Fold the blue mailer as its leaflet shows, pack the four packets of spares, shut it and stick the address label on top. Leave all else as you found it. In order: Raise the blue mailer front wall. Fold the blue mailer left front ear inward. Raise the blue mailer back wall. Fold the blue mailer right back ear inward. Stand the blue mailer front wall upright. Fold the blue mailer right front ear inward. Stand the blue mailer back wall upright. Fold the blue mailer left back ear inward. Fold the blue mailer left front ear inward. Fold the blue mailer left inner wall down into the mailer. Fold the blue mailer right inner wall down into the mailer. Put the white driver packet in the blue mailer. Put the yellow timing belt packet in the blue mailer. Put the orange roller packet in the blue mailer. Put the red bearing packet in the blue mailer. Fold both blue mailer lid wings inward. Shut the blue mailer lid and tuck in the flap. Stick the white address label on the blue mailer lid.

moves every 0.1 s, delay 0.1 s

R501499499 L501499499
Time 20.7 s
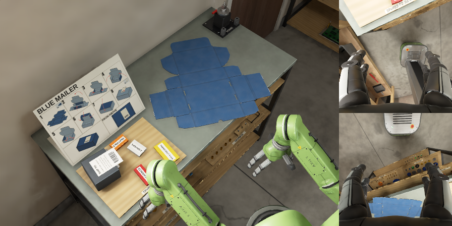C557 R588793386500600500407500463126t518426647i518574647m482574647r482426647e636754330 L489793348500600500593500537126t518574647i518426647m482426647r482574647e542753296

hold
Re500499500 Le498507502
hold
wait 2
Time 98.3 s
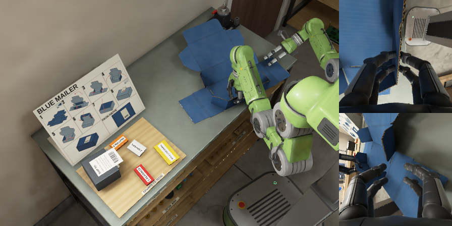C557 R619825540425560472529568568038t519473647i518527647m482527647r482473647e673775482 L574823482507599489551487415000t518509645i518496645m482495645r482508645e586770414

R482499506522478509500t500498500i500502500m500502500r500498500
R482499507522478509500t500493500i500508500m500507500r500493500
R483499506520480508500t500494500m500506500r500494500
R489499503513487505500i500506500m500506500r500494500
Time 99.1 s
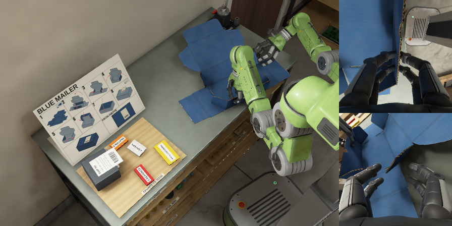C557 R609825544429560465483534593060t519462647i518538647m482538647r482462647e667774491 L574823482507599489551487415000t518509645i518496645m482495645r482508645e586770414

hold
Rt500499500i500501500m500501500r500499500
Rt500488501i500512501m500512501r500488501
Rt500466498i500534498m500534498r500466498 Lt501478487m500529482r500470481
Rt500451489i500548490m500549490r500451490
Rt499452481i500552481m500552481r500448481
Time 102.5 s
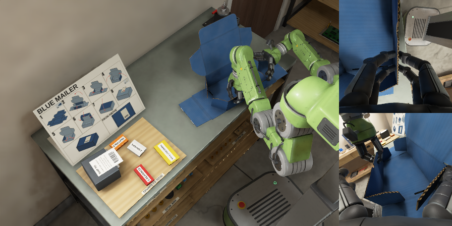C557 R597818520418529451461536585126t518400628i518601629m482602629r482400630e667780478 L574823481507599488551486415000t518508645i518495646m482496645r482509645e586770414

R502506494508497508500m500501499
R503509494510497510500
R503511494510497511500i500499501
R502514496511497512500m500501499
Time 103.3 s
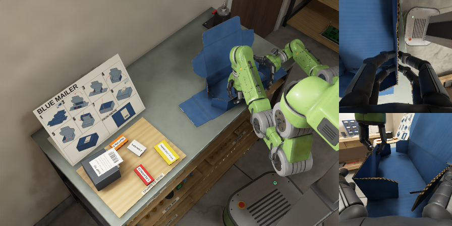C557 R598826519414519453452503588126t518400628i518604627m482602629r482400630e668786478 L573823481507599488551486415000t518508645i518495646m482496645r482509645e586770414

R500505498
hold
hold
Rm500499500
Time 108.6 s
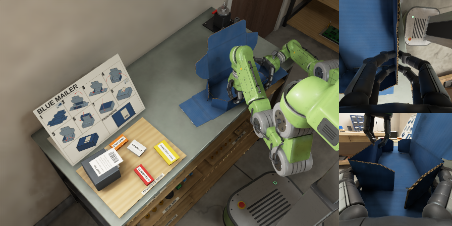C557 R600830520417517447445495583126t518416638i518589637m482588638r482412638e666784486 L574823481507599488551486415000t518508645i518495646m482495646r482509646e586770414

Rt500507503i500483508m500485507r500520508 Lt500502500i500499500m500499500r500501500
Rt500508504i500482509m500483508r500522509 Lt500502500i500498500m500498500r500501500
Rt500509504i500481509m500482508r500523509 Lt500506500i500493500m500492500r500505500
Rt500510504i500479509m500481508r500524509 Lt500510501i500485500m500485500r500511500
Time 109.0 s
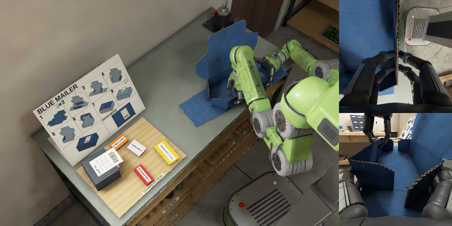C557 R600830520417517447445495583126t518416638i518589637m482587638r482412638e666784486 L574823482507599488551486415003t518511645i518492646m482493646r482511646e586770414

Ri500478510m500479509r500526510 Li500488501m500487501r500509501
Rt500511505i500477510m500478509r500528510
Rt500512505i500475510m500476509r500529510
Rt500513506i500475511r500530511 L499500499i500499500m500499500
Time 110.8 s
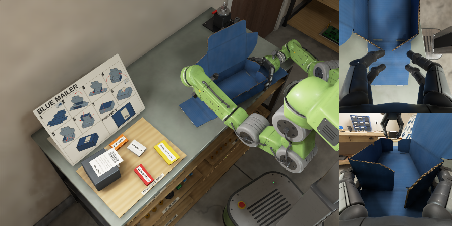C557 R600830520417517447445495583126t518417639i518588637m482586639r482413638e666785486 L539819476538589524554499416047t518532647i518469647m482468647r482532647e570774409

L510519515
L521508514500500502500
L521503512r500501500
L519500511499500503500
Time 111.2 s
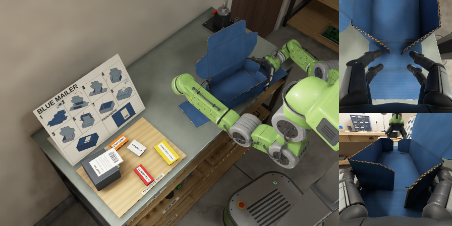C557 R599830520417517447445495583126t518417639i518588637m482586639r482413638e666785486 L540828482545585528553500415059t518538647i518463647m482463647r482537647e568778411

L519500511499500502500
L521501512499500502500
L520501512499500502500
L517501509
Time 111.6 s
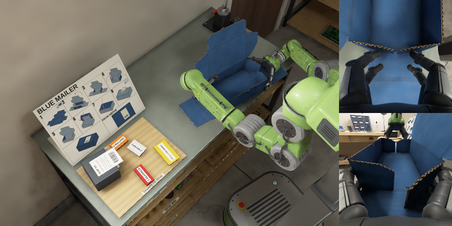C557 R600830520417517447445495583126t518416639i518588637m482586638r482413638e666785486 L546828486541587527555500416059t518538646i518463646m482463647r482537647e571779411

Rt500513505i500473511m500475510r500529510 L507500503
L489499492502503498500
L473497481505506498500
L467492476512517503500
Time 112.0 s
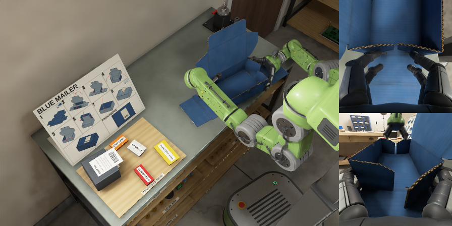C557 R600830521417517447445495583126t518416638i518588637m482586639r482413638e666785486 L547828487541587527554501416060t518538646i518462647m482463647r482537647e572779411

L472487477519528508500
L479484480523534511500
L483484482524536512500
L484484483525536513500
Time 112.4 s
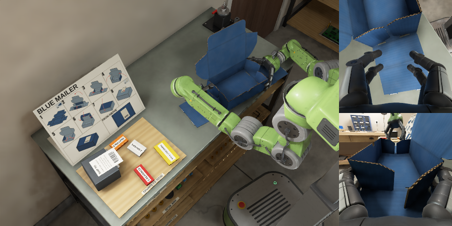C557 R600830520417517446445495583126t518416638i518588637m482586639r482413638e666785486 L536823478544583533522526406060t518538646i518462647m482463647r482537647e568779408

L483483484526536513500t500499500i500501500m500501500r500499500
L483483484525536513500m500501500r500500499
L483485483525536512500r500499500
L483494480524533508500e482487498
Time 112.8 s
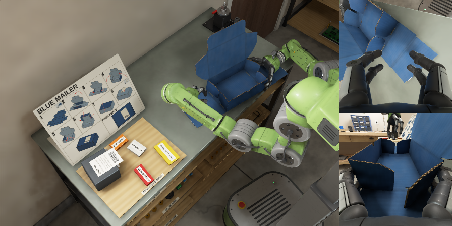C557 R599830520417517446445495583126t518416638i518588637m482586639r482413638e666785486 L529816471548578540468558425059t518537647i518463647m482463647r482537647e563778406

Re500503500 L485505477521528504500e480482497
L488520475514518497500t500496499i500506499m500506499r500494499e479486497
L492530475507509492500t500499500i500501500m500501500r500499500e479493497
L496522484503503494500e486497498
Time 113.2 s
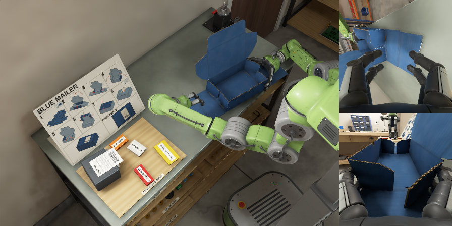C557 R599830520417517446445495583126t518416638i518588637m482586639r482413637e666785486 L523818462560569541442572462057t518536646i518464647m482464647r482536647e555773405

L499508494501500498500
L501500499r500502500
Lm500499500r500501500
hold
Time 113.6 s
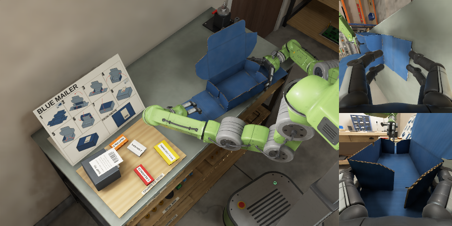C557 R599830520417517446445495583126t518416638i518588637m482586639r482412637e666784486 L521823458565564541446577466056t518536646i518464647m482465647r482535647e552772404

hold
hold
L501499501
Ri500474510m500477509r500530511
hold
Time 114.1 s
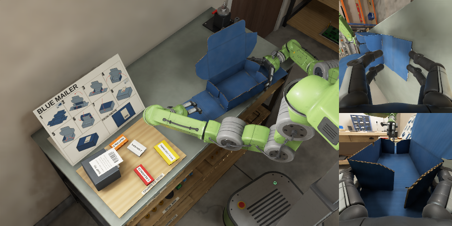C557 R599830520418517446445495583126t518416638i518588637m482586639r482412637e666785486 L522823459565564541446577466056t518536646i518464647m482464647r482536647e552772404

hold
R499499500497500498500t500515506i500474511m500475509r500532511 L502503498
R498496501493500495500 L502505498
R497493502490500494500e498497505 L503507497500499500500e501501499
R497492503490500493500e496495508 L502507498e501500499
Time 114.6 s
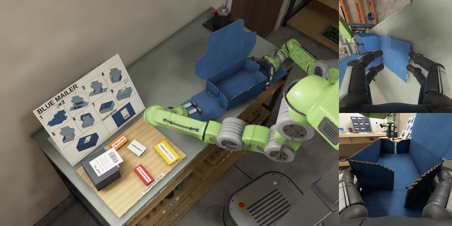C557 R599829520418517446445500583126t518416638i518588637m482586639r482413637e666784487 L522824458565564541446577466056t518536646i518464647m482464647r482536647e553773404

R497492503491500493500e496492510 L502507497500499500500
R498493502492500494500 L503505499
R499495501495500497500 L511503504
L519500510
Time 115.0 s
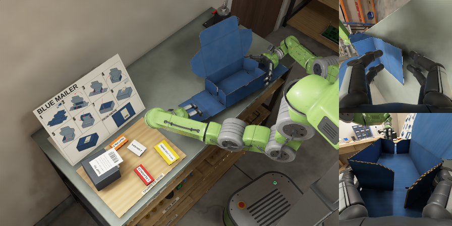C557 R598826522419517444446515583126t518416638i518588637m482586639r482413637e665781489 L523827458564564542446577465056t518536646i518464647m482464647r482536647e553773404

L523499513
R502500499 L521498512
R503503497505500503500r500533511 L513497507
R503507495510500506500 L504495502
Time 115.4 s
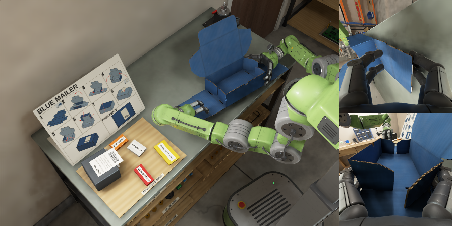C557 R597826522419517443446517582126t518416638i518588637m482586639r482413637e664781490 L531827462564565542446576465056t518536646i518464647m482464647r482536647e560775404

R504509494513500508500 L500495499
R503508494512500508500 L499494499
R503506496508500505500 L500495499
R502503498 L501493500
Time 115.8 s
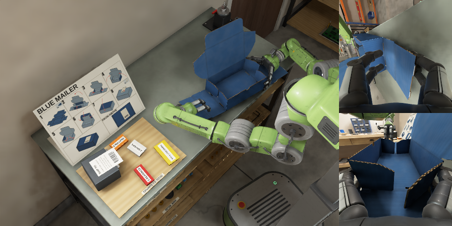C557 R599829520418517446445498583126t518416638i518588637m482586639r482413637e666785486 L531826463564564542446577465056t518536647i518464647m482464647r482536647e560775404

L502481505503498498500
L504466512506496497500
L510458519507495496500t500499500
L516456523506497496500
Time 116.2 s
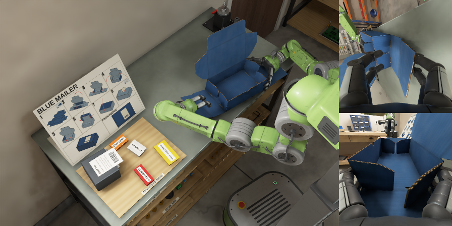C557 R599830520417517447445495583126t518416638i518588637m482586639r482413638e666785485 L532818466564561547449579466057t518537647i518464647m482464647r482537647e561772403

L523459527505498495500e510495504
L529465529504499495500
L535475528503499496500t500498500
L538482527503500497500
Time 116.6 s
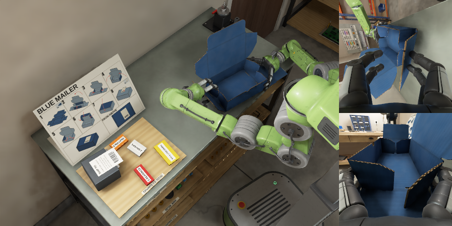C557 R599830520417517447445495584126t518416638i518588637m482586639r482413638e666786485 L541802477565554553455584470057t518537647i518464647m482464647r482536647e566769404

Rt499516506m501476509r501534511 L535488522502500497500e515501501
L524490515502500498500e509499501
R500499499e499500502 L495497495e496496500
L466504476501500499500
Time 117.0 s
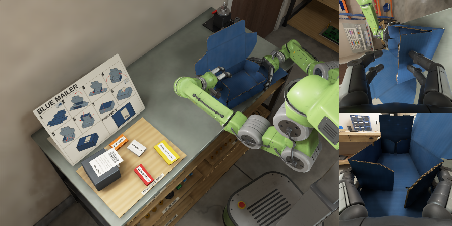C557 R599830520417517447445495583126t518416638i518588637m482586639r482413638e666785486 L554795486567551554457586472056t518536647i518464647m482464647r482536647e572769404

L451512467
L450519466
L452525467
L454529468t500501500
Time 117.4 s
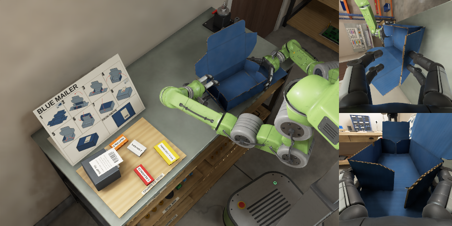C557 R599830520417518447445495583126t518416639i518588637m482586639r482413638e666786485 L537800476567549555458587473055t518535647i518464647m482464647r482536647e563767404

L458533470498500503500
L461537472496500506500
L468537476495500508500
L476533482495499508500
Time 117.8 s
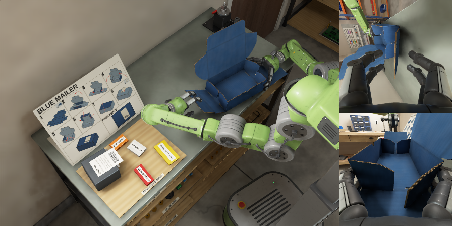C557 R599830520417518447445495583126t518416639i518588637m482586639r482413638e666786485 L519813464566552554456585471056t518536647i518464647m482464647r482536647e550768404

L487521489496499506500
hold
hold
hold
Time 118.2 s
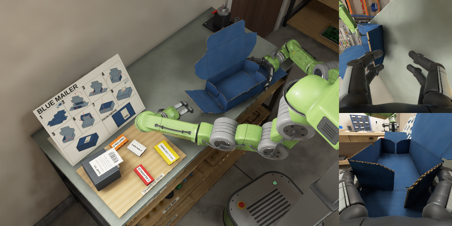C557 R599830520417518447445495583126t518416639i518588637m482586639r482413638e666786485 L512823459562559551450581468056t518536647i518464647m482464647r482536647e546771403

hold
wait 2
R502499500
hold
hold
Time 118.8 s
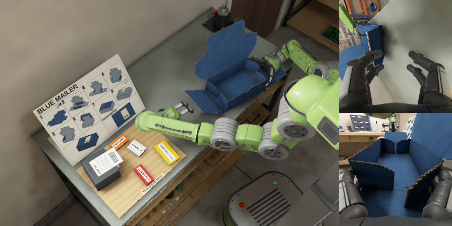C557 R599830520417518447445495583126t518416639i518588637m482586639r482413638e666786485 L512823459562560551450580467056t518536647i518464647m482464647r482536647e546772403

hold
L516505512t500499500i500501500r500499500
L531507523501501499500
L540495527503501496500e524513505
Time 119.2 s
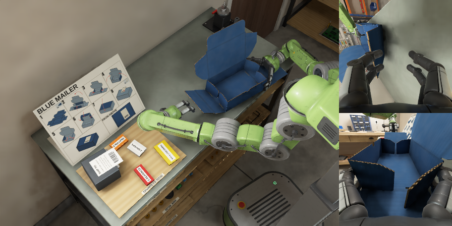C557 R599830520417518447445495583126t518416639i518588637m482586639r482413638e666786485 L516824462562560551450580467056t518536647i518464647m482464647r482536647e548773404

L539476526505500493500t500501500i500499500r500501500
L539469524505499494500t500501500i500499500r500501500
L539470524504498498500
L540478524502497502500
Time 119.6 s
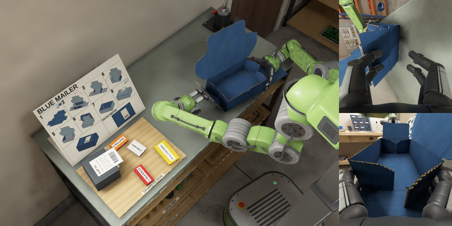C557 R599830520417517446445495583126t518416639i518588637m482586639r482413638e666786485 L532816473565553554456585471056t518536647i518465647m482464647r482536647e559775405

L540485523500496505500
L536493521499495507500
Rt501512505i500481509m500483508r500526510 L530500518499495510500
Rt500504502i500494504m500494503r500508504 L524508517496495515500i500498500
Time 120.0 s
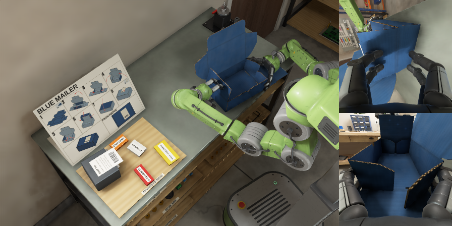C557 R599830520417517446445495583126t518416639i518588637m482586639r482413638e666785486 L547811483557559558450580467055t518536647i518465647m482464647r482536647e573778402

R499500500t500499500i500500501m500499500r500499500 L518512517493496518500
Ri500499500m500499500r500499500 L510509511494497513500
Rt500501500i500498501r500501500
hold
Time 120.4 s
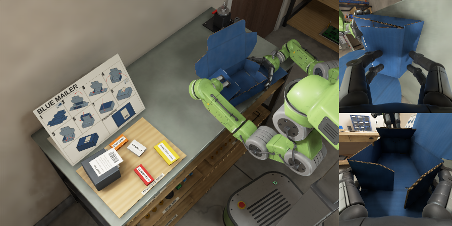C557 R599830520417517447445495583126t518414638i518591636m482588637r482410636e666785486 L553815488541573555437566459057t518536647i518464646m482464647r482536647e581781400

Rr500503501 L500500499
Rt500497499i500495502r500504502
Rt500500501i500489505m500492504r500509505
Rt500505504i500484508m500486507r500514508 L501500500500500501500
Rt500504502i500489506m500490505r500512506 Li500501500
